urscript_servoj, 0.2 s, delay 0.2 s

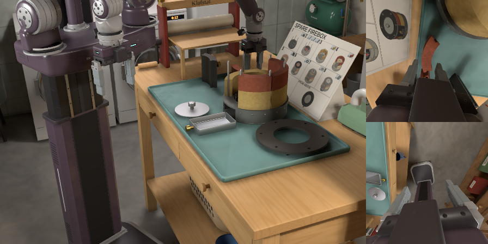R joints -13 -1 35 118 0 28 13, 326 -124 304, 0 0 -100, 0 -100 0, 94. L joints 75 67 16 60 0 36 -98, 193 670 104, 0 0 -100, -40 -92 0, 46. Torso joints 916. Base. Camera 1361 -828 792, -66 61 -45, 69 72 -4
servoj([-0.2305, -0.0186, 0.6187, 2.0521, -0.0001, 0.4906, 0.2304]) # right
rq_move(0) # right
servoj([1.3023, 1.1745, 0.2785, 1.0504, 0.0010, 0.6365, -1.7117]) # left
rq_move(131) # left
set_torso([0.916])
set_base([0.000, 0.000, 0.0000])

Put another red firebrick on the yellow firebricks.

servoj([1.2954, 1.1945, 0.2781, 1.0373, 0.0009, 0.6303, -1.7047]) # left
set_base([0.000, 0.000, 0.0004])
